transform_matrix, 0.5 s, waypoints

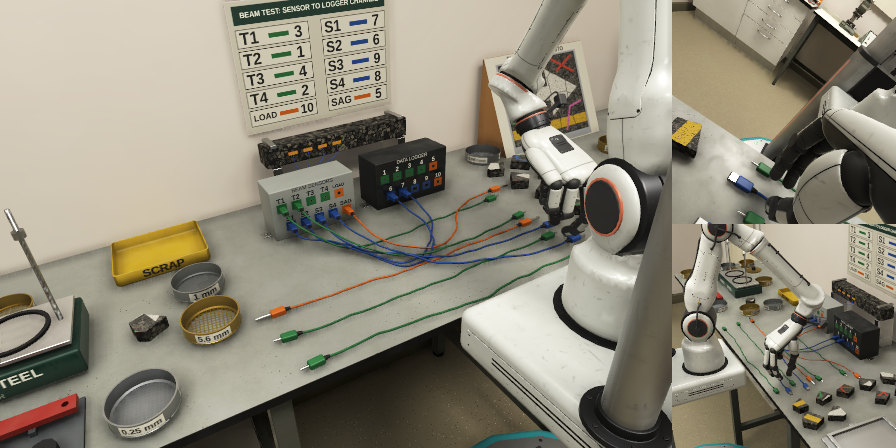R 302 -175 59, -1 -3 -100, -100 1 1, 19, tips 21 46 177, 34 86 178, 9 87 178, -14 57 94, -30 56 85. Base. Camera -234 552 539, 80 -34 -49, -44 -90 -9
matrix: -0.007 -1.000 -0.007 0.302 -1.000 0.007 -0.029 -0.175 0.029 0.007 -1.000 0.059; gripper: 0.019; thumb: 0.021 0.046 0.177; index: 0.034 0.086 0.178; middle: 0.009 0.087 0.178; ring: -0.014 0.057 0.094; little: -0.030 0.056 0.085
base: 0.000 0.000 0.000

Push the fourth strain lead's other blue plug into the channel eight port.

matrix: -0.007 -1.000 -0.006 0.302 -0.999 0.007 -0.031 -0.212 0.031 0.006 -1.000 0.024; thumb: 0.022 0.046 0.177; index: 0.034 0.087 0.178; little: -0.030 0.056 0.084
